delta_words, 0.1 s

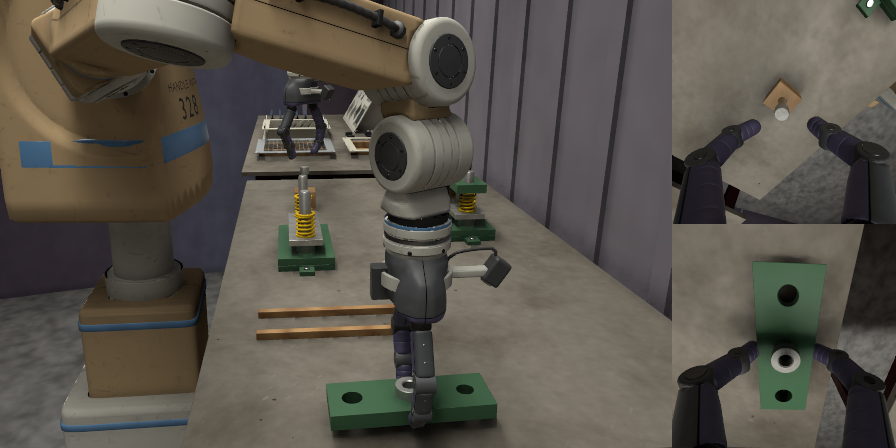R 71 331 518, 0 100 1, 8 1 -100, 47, tips 0 -31 145, 0 33 146. L -68 234 1273, 0 100 0, -69 0 -72, 46, tips 0 31 146, 0 -31 146. Base. Camera 360, 0 30 95, 100 0 0

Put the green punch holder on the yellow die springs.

R left 4 up 13 away 19 ccw 3 close 15t500534486i500451476 L right 0 open 1t500500500i500499500 B500500500
